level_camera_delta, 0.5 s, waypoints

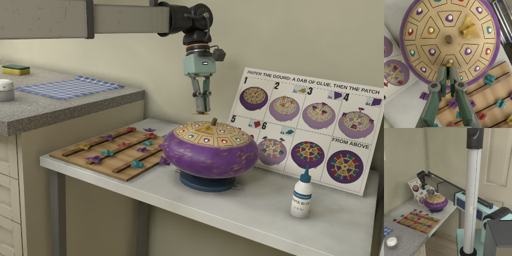R 48 231 961, 17 95 -26, -84 0 -55, 5. Base. Camera 1215, 2 29 96, 100 -8 0

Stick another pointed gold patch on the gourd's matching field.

R505519485499502499495 B500500500
